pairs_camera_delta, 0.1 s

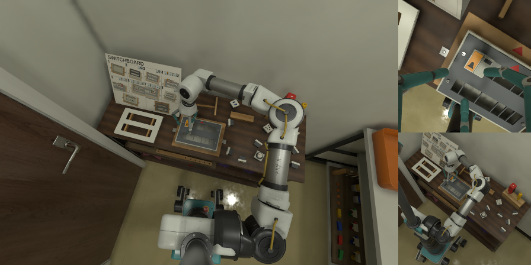R -72 -38 925, -12 47 87, 96 27 -1, 66, tips 0 -38 200, 35 24 201, -33 19 199. Base. Camera 953, 0 -36 -93

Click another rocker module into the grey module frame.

position x=+0 y=+0 z=-2 rotation rx=-0.2 ry=-0.1 rz=+0.0 grip=-3 thumb thumb_x=+0 thumb_y=+0 thumb_z=+0 index index_x=-2 index_y=-4 index_z=-2 middle middle_x=+0 middle_y=+0 middle_z=+0 | base forward=+0 left=+0 turn_left=+0.0
